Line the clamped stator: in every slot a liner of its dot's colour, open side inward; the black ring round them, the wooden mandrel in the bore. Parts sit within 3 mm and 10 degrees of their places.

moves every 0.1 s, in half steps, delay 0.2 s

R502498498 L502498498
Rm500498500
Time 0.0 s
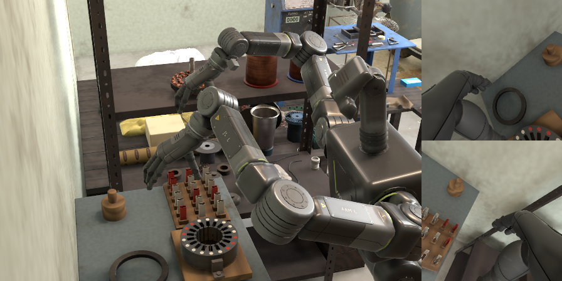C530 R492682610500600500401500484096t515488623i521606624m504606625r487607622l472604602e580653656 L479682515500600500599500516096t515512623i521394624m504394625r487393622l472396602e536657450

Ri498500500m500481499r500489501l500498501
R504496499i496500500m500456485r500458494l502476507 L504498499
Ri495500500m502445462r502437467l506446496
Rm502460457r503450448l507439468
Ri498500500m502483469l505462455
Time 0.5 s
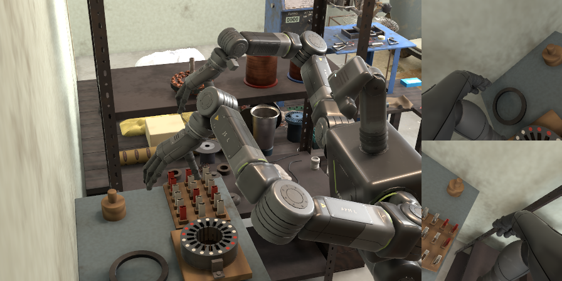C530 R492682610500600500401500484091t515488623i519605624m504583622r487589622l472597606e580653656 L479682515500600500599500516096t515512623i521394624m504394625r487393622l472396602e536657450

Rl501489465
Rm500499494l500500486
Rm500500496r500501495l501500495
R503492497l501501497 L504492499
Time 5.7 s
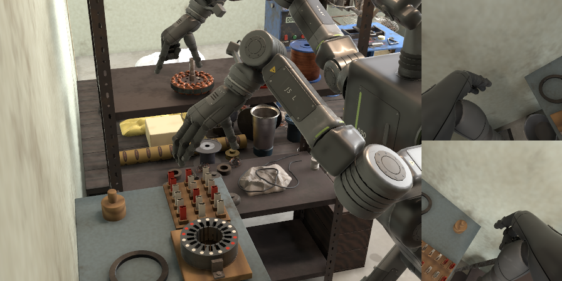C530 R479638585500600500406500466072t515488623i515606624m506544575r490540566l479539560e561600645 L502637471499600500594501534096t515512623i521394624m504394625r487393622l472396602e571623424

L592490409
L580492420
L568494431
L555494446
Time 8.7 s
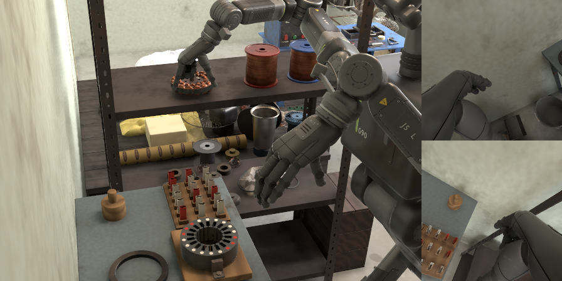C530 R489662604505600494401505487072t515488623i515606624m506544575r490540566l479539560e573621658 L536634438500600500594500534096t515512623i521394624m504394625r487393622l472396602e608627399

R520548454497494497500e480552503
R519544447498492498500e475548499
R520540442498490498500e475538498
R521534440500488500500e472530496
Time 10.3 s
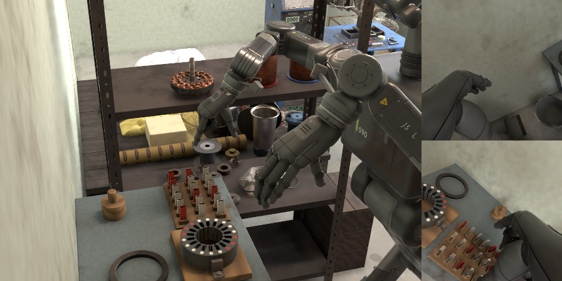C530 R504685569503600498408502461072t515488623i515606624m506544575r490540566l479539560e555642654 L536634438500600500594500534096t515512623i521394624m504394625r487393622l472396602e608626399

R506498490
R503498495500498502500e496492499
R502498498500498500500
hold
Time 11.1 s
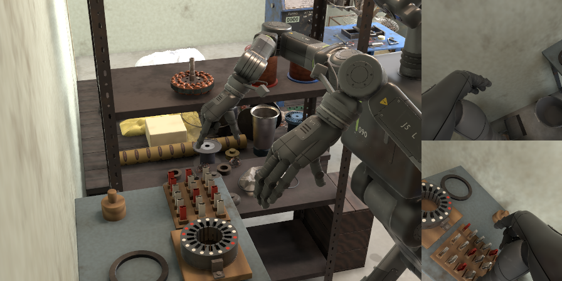C530 R506685566500600500409500458072t515488623i515606624m506544575r490540566l479539560e552642652 L536634438500600500594500534096t515512623i521394624m504394625r487393622l472396602e608626399

R477532491500504500500t500511501i500489501
R471534488500506502500t500512500i500487500
R471538488500508502500t500510500i500489500
R471538488500506500500t500511500i500488500
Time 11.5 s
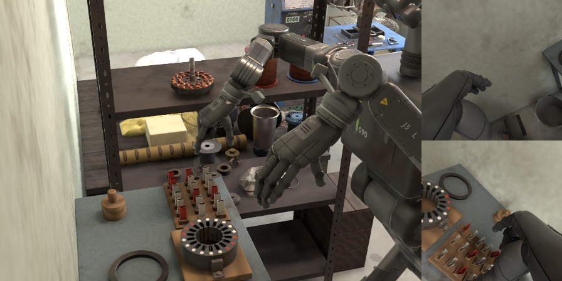C530 R503690565500600500409500459057t515498625i515595626m506544575r490540566l479539560e550643651 L536634438500600500594500534096t515512623i521394624m504394625r487393622l472396602e608626399

R471538488500506500500t500513500i500487500
R471538488500508500500t500511500i500488500
R471538488500508502500t500510500i500488500
R471538488500508502500t500509500i500490500
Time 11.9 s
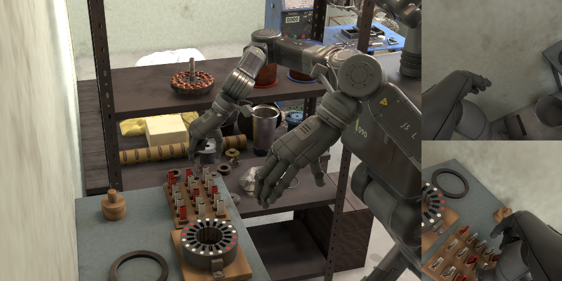C530 R496698563500600500407500463034t515512625i515579625m506544575r490540566l479539560e545647648 L536634438500600500594500534096t515512623i521394624m504394625r487393622l472396602e608626399

R471538488500508502500t500509500i500495500
R473538488500506500500t500503499i500495499l500500499
R473540488498506500500t502522494i503476492m500500498r500500498l500500498
R471538488498506500500t500503500i500498500m500500499r500500499l500500499
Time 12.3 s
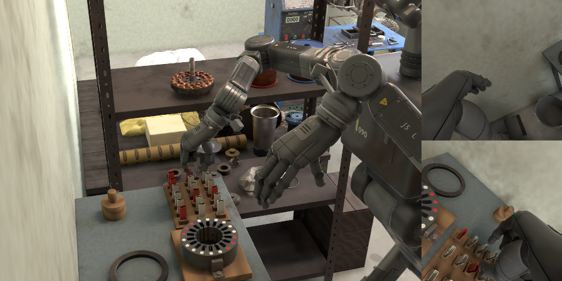C530 R490706560500600501405500469018t515523625i516569626m506544575r490540566l479539560e541651643 L536634438500600500594500534096t515512623i521394624m504394625r487393622l472396602e608626399

R471540488500508500500t501516496i501487496m500500499r500500499
R471538488500508502500t499492502i498512503m500500501r500500501l500500501
R475538489500506502500e483514477
R477534491500504502500
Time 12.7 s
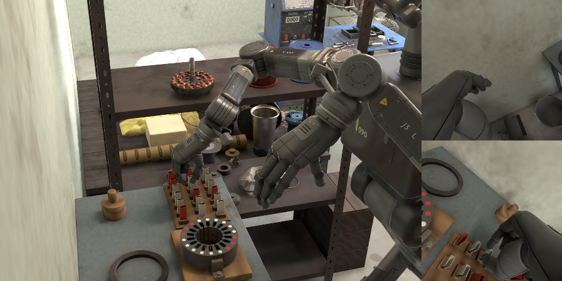C530 R484714558500600500404500473000t516536622i517555622m506544573r490540565l479539559e537655639 L536634438500600500594500534096t515512623i521394624m504394625r487393622l472396602e608626399

R482526494500504500500i499504501
R488518494500502500500
R495506497
hold
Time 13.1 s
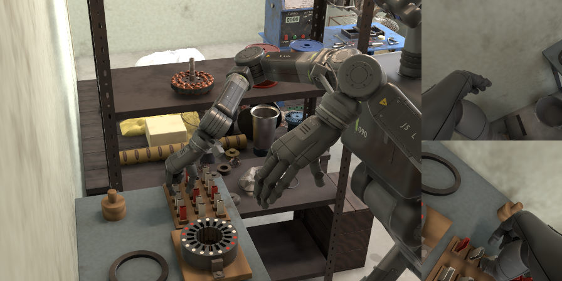C530 R480721556500600500403500476013t515527624i515566625m506544574r490540566l479539559e534658635 L536634438500600500594500534096t515512623i521394624m504394625r487393622l472396602e609625399

R502498502
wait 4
R502496502
hold
hold
hold
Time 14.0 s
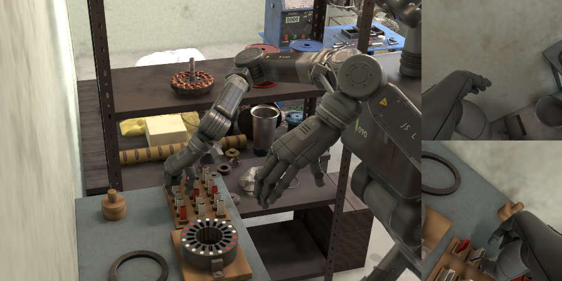C530 R479722556500600500403500476014t515526624i515566625m506544574r490540566l479539559e533658634 L536634438500600500594500534096t515512623i521394624m504394625r487393622l472396602e609625399

R502518498
R502536498t500502500i500498500
R504536499t500504500i500496500
R502518500i500496500
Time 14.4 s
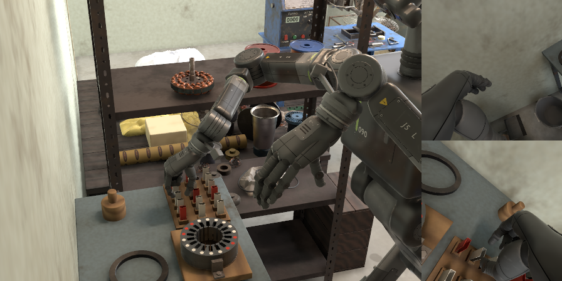C530 R479724556500600500403500476014t515526624i515566625m506544574r490540566l479539559e533659634 L536634438500600500594500534096t515512623i521394624m504394625r487393622l472396602e609625399

R502506500t500504500i500496500
Rt500499500i500499500
Rt500504499i501495499m500500499r500500499l500500499
Rt501509498i502491497m500500497r500500497l501500497
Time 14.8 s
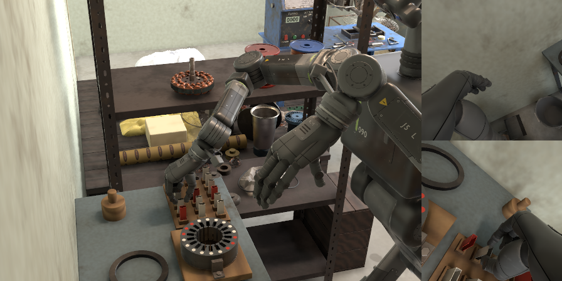C530 R479728556500600500403500476007t515531624i515562625m506544574r490540566l479539559e533661633 L536634438500600500594500534096t515512623i521394624m504394625r487393622l472396602e609625399

Ri501491497
R500490500m500500497r500500497l501501497
R500478500m500500497r500500497l501501497
R500456502m500500497r500500497
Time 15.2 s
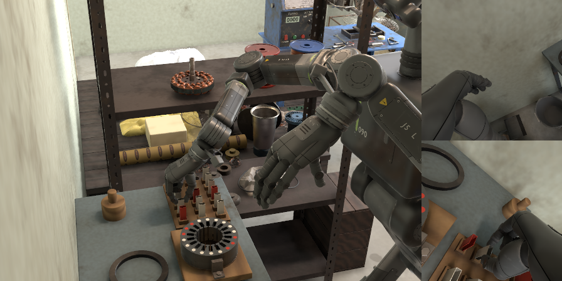C530 R479728556500600500403500476005t515532624i516560625m506544571r490540563l479539557e533661633 L536634438500600500594500534096t515512623i521394624m504394625r487393622l472396602e609625399

R502432502t500508498m500500497r500500497l500500498
R502424502500492500500m500500497r500500497l500500498
R502434500498478498500
R505446495497456495500m500500497r500501498l500501498
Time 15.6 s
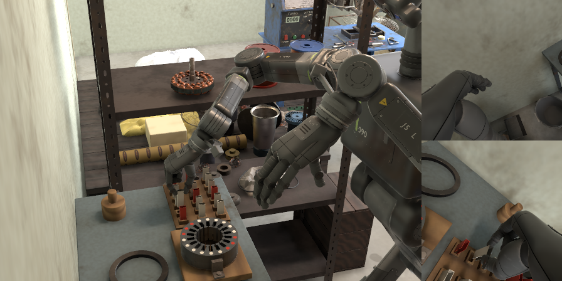C530 R479718556500600500403500476005t515532624i516560625m506544568r491540560l479540554e534658635 L536634438500600500594500534096t515512623i521394624m504394625r487393622l472396602e609625399

R512450489496432491500
R521456477496412491500t501508498m500500497
R532470462495404489500m500501498r499501499l500501499
R540484450497398488500e471496470
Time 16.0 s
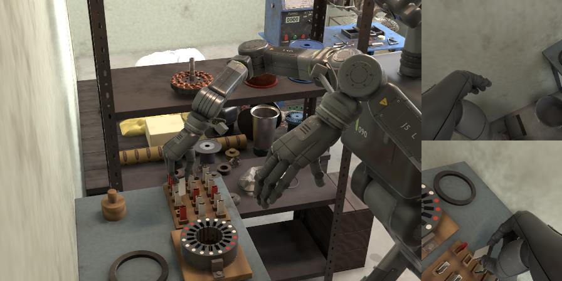C530 R481707555504600499417503444005t515532624i516560625m506544565r491541557l479541552e536653638 L536634438500600500594500534096t515512623i521394624m504394625r487393622l472396602e609625399

R543494445499396488500e458508450
R546498442501394487500r500502499e447514430
R548498442505394487500e441516411
R550498441508392488500e440514397
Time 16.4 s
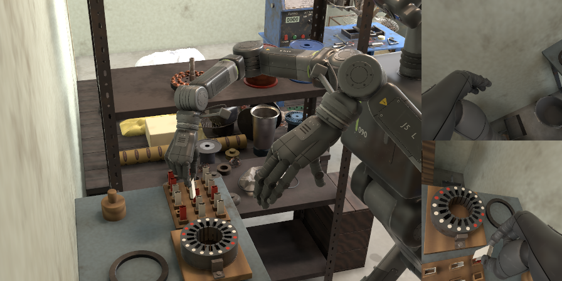C530 R489705545512599504473507404006t515532624i516560625m506545563r490542557l478542551e531652633 L536634438500600500594500534096t515512623i521394624m504394625r487393622l472396602e608626399

R551500443508392490500e443510386 L502498500
R551498443509394494500
R551498443511396495500
R553498445514394497500
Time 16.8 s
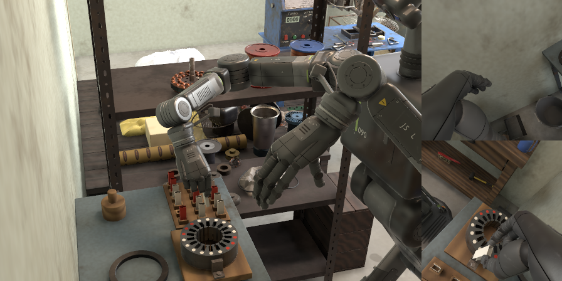C530 R498705534512598518545511411006t515532624i516560625m506545563r490543556l478542551e519654614 L536634438500600500594500534096t515512623i521394624m504394625r487393622l472396602e608626399

R553500447514396499500e478490366
R552502449513396501500e488482374
R549508452511400504500e496470384
R544514459512410506500e502458401
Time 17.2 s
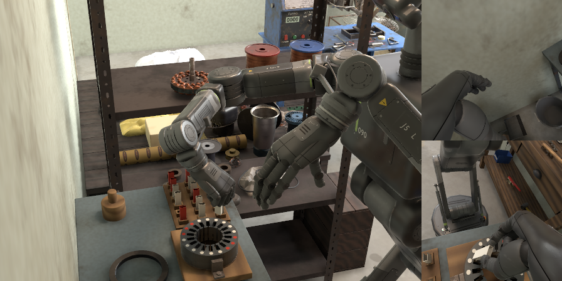C530 R508705523496595530592515464006t515532624i516560625m506545563r490543556l478542551e513654589 L536634437500600500594500534096t515512623i521394624m504394625r487393622l472396602e608626399

R534520470508426506500e505454421
R523520483505446503500e506466445
R515516493502470502500e505484468
R507510496
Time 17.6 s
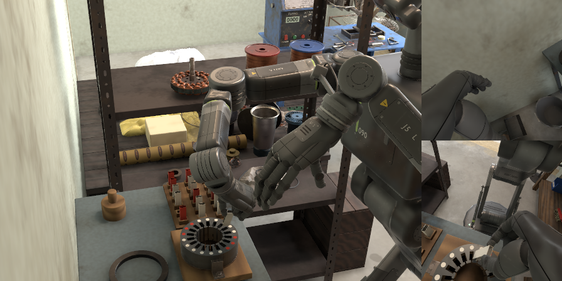C530 R514708515475593528596519522006t515532624i516560625m506545563r490543556l478542551e512647568 L536634437500600500594500534096t515512623i521394624m504394625r487393622l472396602e608626399

R504504499500498500500
Rt502509497i501493498
hold
hold
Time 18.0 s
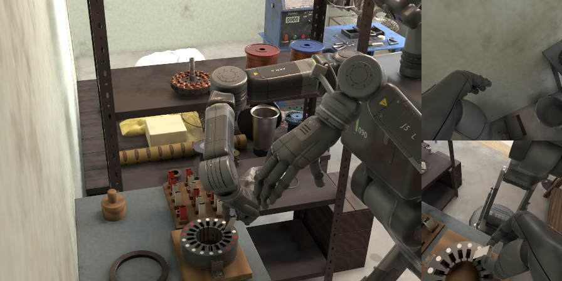C530 R516710514473592526593519531005t515532624i516560625m506545563r490543556l478542551e513645564 L536634438500600500594500534096t515512623i521394624m504394625r487393622l472396602e608625399

R501504504500500502500
R501510504
R503512503500500502500
R502508502
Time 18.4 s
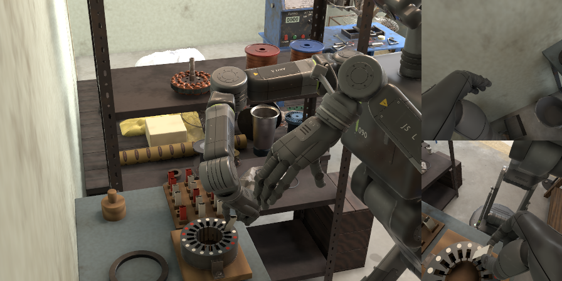C530 R516711514472592527593519531005t516533623i516560625m506545563r490543556l478542551e513645564 L536634437500600500594500534096t515512623i521394624m504394625r487393622l472396602e608625399

R504504501
R506502499t500507498
R508502498498500500500
R506502501493500497500
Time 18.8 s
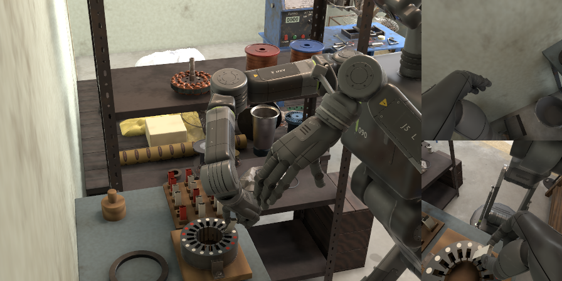C530 R516713514471592527593520531005t516533623i516560625m506545563r490543556l478542551e513647563 L536634437500600500594500534096t515512623i521394624m504394625r487393622l472396602e608625399

R494498512482504484500
R483498522471506470500
R472498529464506461500
R474502529465502463500
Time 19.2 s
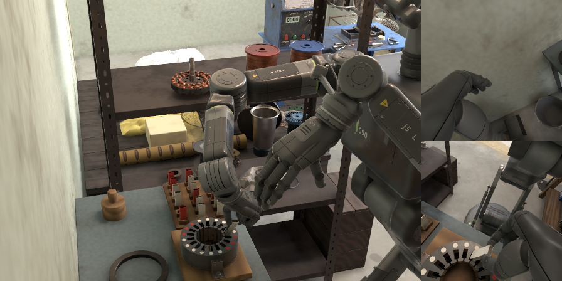C530 R516713514478596520595516528005t516533623i516560625m506545563r490543556l478542551e513648566 L536634437500600500594500534096t515512623i521394624m504394625r487393622l472396602e608625399

R482502519476502475500
hold
hold
hold
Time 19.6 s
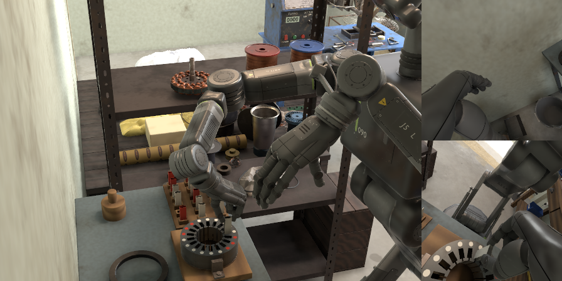C530 R512714518499600500597501524005t516533623i516560625m506545563r490543556l478542551e512653579 L536634438500600500594500534096t515512623i521394624m504394625r487393622l472396602e608625399

hold
R500510502e501500496
R501524504e501506494
R501534504
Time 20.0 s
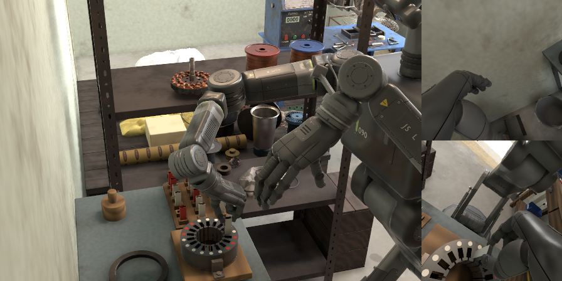C530 R513714517499600501597501524005t516533623i516560625m506545563r490543556l478542551e512653579 L536634437500600500594500534096t515512623i521394624m504394625r487393622l472396602e608626399

R503536503t500506498i501494498
R500526502t500502500i500498500
R500514502t500499500i500501500
R500504502t500499500i500501500
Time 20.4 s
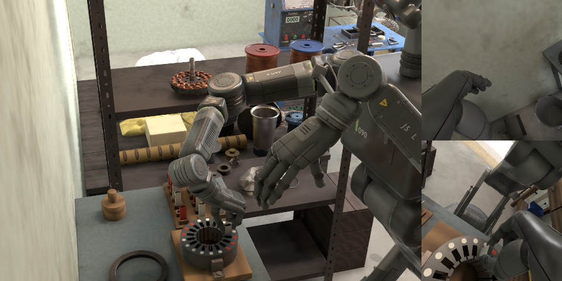C530 R513721517499600501597500524005t516532623i516560625m506545563r490543556l478542551e513655578 L536634437500600500594500534096t515512623i521394624m504394625r487393622l472396602e608626399

Rt500498500i500502500
Rt500498500i500502500
hold
Rt500498500i500503500m500501503r500499502l500499501
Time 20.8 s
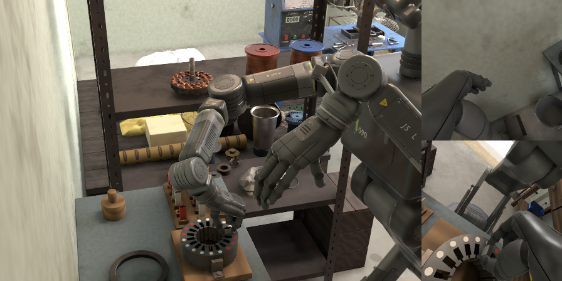C530 R512722517499600501597501524009t515530624i516563625m506545563r490543556l478542551e513657577 L536634437500600500594500534096t515512623i521394624m504394625r487393622l472396602e608626399

Rm500498507r500498506l500498505
Rt500498500m500499504r500499504l500499504
R501498504m500499506r500497504l500500504
Rt500499501m500500505r500498504l501499504
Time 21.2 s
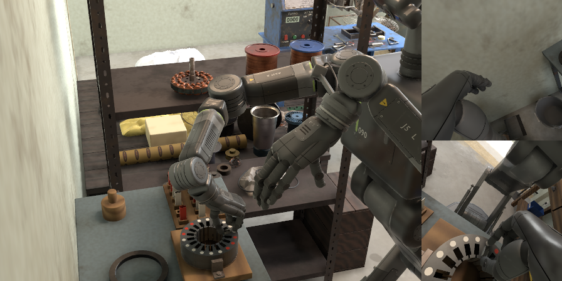C530 R512722517499600501597501524012t515528624i516566625m506544568r490541560l478540554e513657577 L536634437500600500594500534096t515512623i521394624m504394625r487393622l472396602e608626399

Rm500500505l501499504
hold
Ri499501500r500501502
Rl500500501
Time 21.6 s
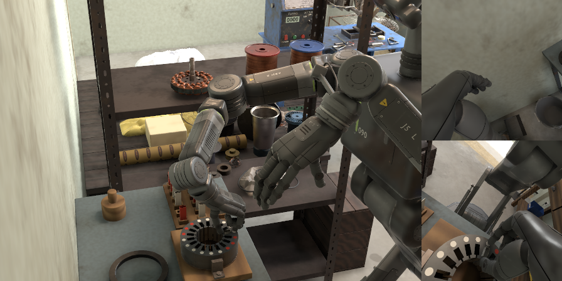C530 R512722518499600501597501524013t515527625i516566625m507544573r490539564l479539559e513657578 L536634437500600500594500534096t515512623i521394624m504394625r487393622l472396602e608626399

R501490504m500500501
R501474504
R492460520
R475458553
R456466586e496472564
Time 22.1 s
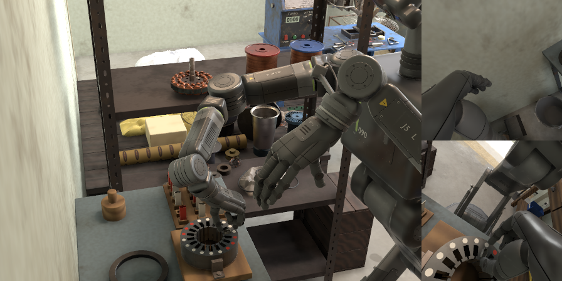C530 R512719518499600501597501524013t515527625i515567625m507543574r490540566l479539560e513656578 L536634437500600500594500534096t515512623i521394624m504394625r487393622l472396602e608626399

R444482607e501476576
R446498607e505488569
R452510597e510500561
R462520576e510506543
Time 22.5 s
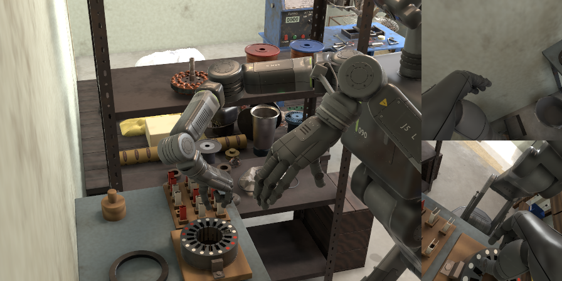C530 R503714535499600500597501524013t515527625i515567625m507543574r490540566l479539560e512651590 L536634438500600500594500534096t515512623i521394624m504394625r487393622l472396602e608626399

R472528556500500500500e505510523
R482528537e506512515
R491524523500500500500e504508509
R497514513
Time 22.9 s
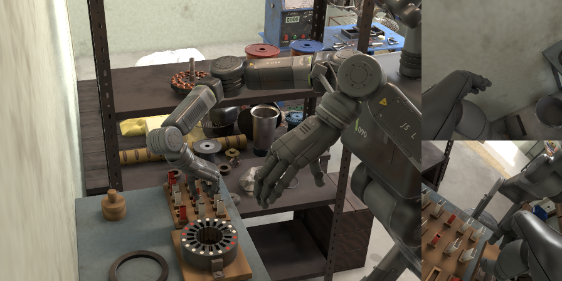C530 R496718549500600500597500524013t515527625i515567625m507543574r490540566l479539560e514652599 L536634438500600500594500534096t515512623i521394624m504394625r487393622l472396602e608625399

hold
hold
hold
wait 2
R500498500
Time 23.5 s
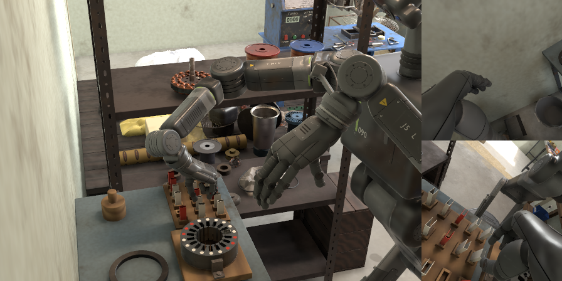C530 R495721551500600500597500524013t515527625i515567625m507543574r490540566l479539560e514653600 L536634438500600500594500534096t515512623i521394624m504394625r487393622l472396602e608626399

hold
R502498500
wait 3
R502518500
R500536500t500504500i500497500
R500536502t500505500i501495500
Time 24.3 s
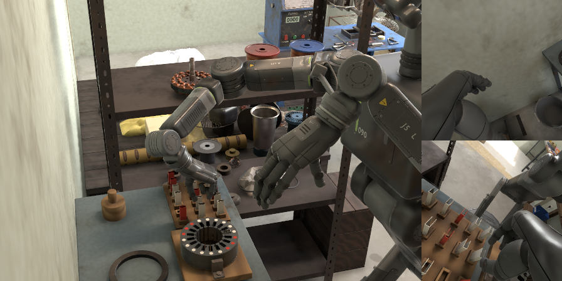C530 R495721551500600500597500524013t515527625i515567625m507543574r490540566l479539560e514653600 L536634438500600500594500534096t515512623i521394624m504394625r487393622l472396602e608626399

R502522502
Rt500503499
Rt500508498i500494498m500500498r500500498l500500498
Rt500502500i500499500m499500500r499500500l501500500
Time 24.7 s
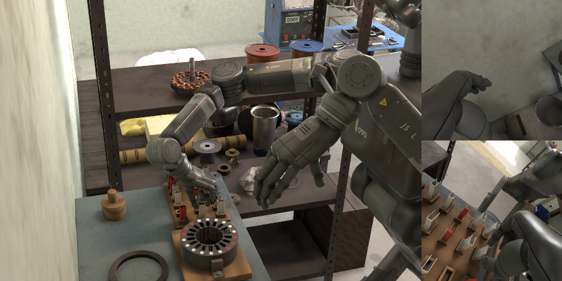C530 R495727551500600500597500524007t515531625i516563625m507544574r490540566l479539560e515656599 L536634438500600500594500534096t515512623i521394624m504394625r487393622l472396602e608626399

Rt500505499i500495499m500500499r500500499l500500499
Rt501508498i501492498m500500497r500500497l500500497
R500492502l501500497
R500480502i502491498m500500497r500500497
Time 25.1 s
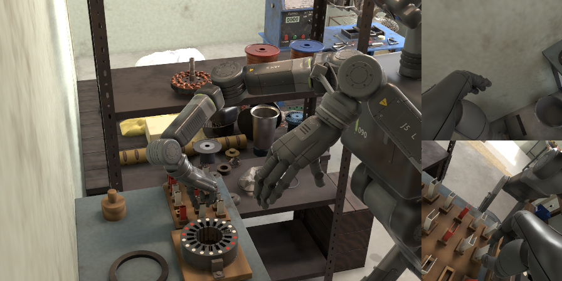C530 R495728551499600500597500524005t515533624i515562625m506544574r490540565l479539559e515656599 L536634438500600500594500534096t515512623i521394624m504394625r487393622l472396602e608626399

R502458502i501492498m500500497r500500497l501501498
R502434500i501493498m500500497l500500498
R502426500500506500500t500505498i500495498m500500497r500501497l500500498e496464511
R502438502502518502500t500504499i500496499m500500497r500501499l500501499
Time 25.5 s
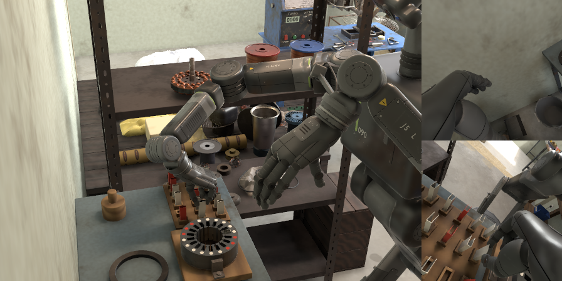C530 R495724551499600500597500524004t515533624i516561625m507544570r490540561l479539556e515655600 L536634438500600500594500534096t515512623i521394624m504394625r487393622l472396602e608626399

R502452500505540503500t500503499i500497499m500500499
R503458495507564505500t501507498i501494498
R508460488509586504500t501508498i501493498r499501499e512486542
R512466479511596504500i501493498m500501499l500500499e515484546
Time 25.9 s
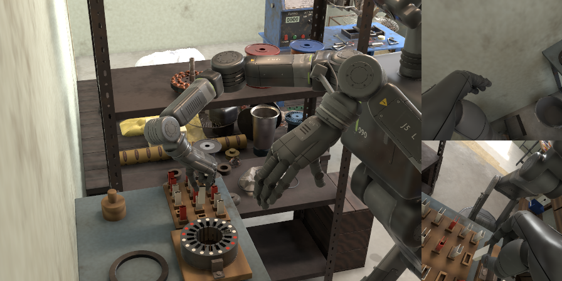C530 R495712550498600502599502512005t515533624i515562625m507544566r490541559l479540554e515649603 L536634438500600500594500534096t515512623i521394624m504394625r487393622l472396602e608626399

R513474468513600501500t501509498i501492498m500501498r500501498l500501498e513486540
R516486462514602497500m500500497r500501498e515490538
R517492457513604495500m500500498e517492539
R517496457511604493500t500506498i501493498e517492537
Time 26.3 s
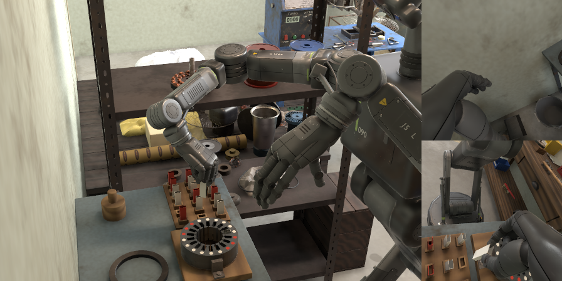C530 R497706547499599511587506452004t515534624i515561625m507545566r490542558l478541553e517646612 L536634438500600500594500534096t515512623i521394624m504394625r487393622l472396602e608626399

R517498459511604493500t500504499i501495499e516490535
R517500459510604490500t500503499i501496499m500500502r500500502l500499501e516486533
R516500462508602488500i500497499m500499503r500499503l501499502
R516502463504600489500t500502499m500499504r500499503l501499503
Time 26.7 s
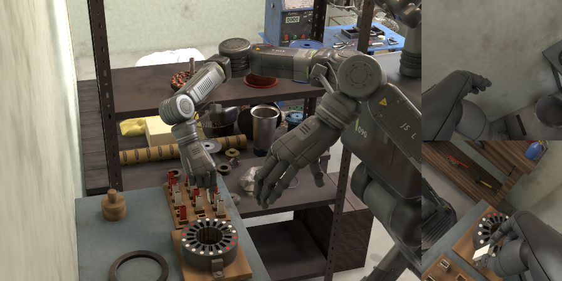C530 R500705538513598515535510407005t515533624i515562625m507545564r490542557l478542552e520644618 L536634438500600500594500534096t515512623i521394624m504394625r487393622l472396602e608625399

R517506465502596489500i500498499m500499504r500499503l501499503
R516508470499588488500t501504499i501496499
R515512474499582488500t501508498i501492498m499500500r499500500l501500500e500484500
R512514479497576488500t501509498m500500498r500501498l500501498
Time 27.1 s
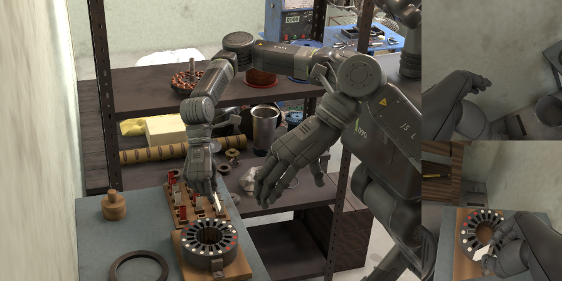C530 R503706530528596505469513406005t515533624i515562625m507543568r490541560l479540555e523641623 L536634438500600500594500534096t515512623i521394624m504394625r487393622l472396602e608626399

R510516481496564491500i501491498m500500497r500501497
R507512486497544495500m500500497l500500498
R506510492500522498500t500507498i501493498m500500497r500501497l500501498
R503504497t500505498i501495498m500501498r500501498
